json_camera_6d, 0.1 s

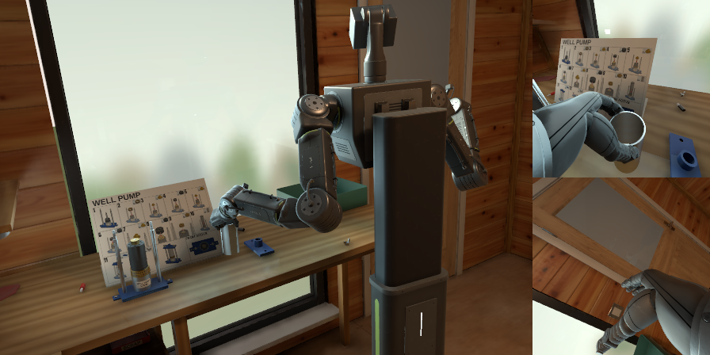R 620 -315 1704, -87 -18 45, 48 -11 87, 81, tips 13 -10 103, 18 89 104, 3 90 105, -11 90 102, -24 88 86. L -131 158 1393, 28 59 76, 93 2 -36, 53, tips 11 -7 104, 20 -73 106, 5 -73 105, -8 -33 49, -18 -34 44. Base. Camera 656, -8 -96 -26
{"right": {"position": [0.620, -0.315, 1.704], "rotation": [0.106, -0.978, -0.181, 0.475, -0.110, 0.873], "gripper": 0.081, "thumb": [0.013, -0.010, 0.103], "index": [0.018, 0.089, 0.104], "middle": [0.003, 0.090, 0.105], "ring": [-0.011, 0.090, 0.102], "little": [-0.024, 0.088, 0.086]}, "left": {"position": [-0.131, 0.158, 1.393], "rotation": [0.229, -0.806, 0.546, 0.932, 0.020, -0.361], "gripper": 0.053, "thumb": [0.011, -0.007, 0.104], "index": [0.020, -0.073, 0.106], "middle": [0.005, -0.073, 0.105], "ring": [-0.008, -0.033, 0.049], "little": [-0.018, -0.034, 0.044]}, "base": [0.000, 0.000, 0.000]}

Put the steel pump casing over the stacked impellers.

{"right": {"position": [0.620, -0.315, 1.704], "rotation": [0.105, -0.978, -0.181, 0.475, -0.110, 0.873], "gripper": 0.081, "thumb": [0.013, -0.010, 0.103], "index": [0.018, 0.089, 0.104], "middle": [0.003, 0.090, 0.105], "ring": [-0.011, 0.090, 0.102], "little": [-0.024, 0.088, 0.086]}, "left": {"position": [-0.158, 0.110, 1.359], "rotation": [0.150, -0.806, 0.572, 0.964, -0.008, -0.264], "gripper": 0.038, "thumb": [0.014, -0.026, 0.102], "index": [0.019, -0.065, 0.105], "middle": [0.005, -0.062, 0.104], "ring": [-0.008, -0.034, 0.048], "little": [-0.018, -0.034, 0.043]}, "base": [0.000, 0.000, 0.000]}
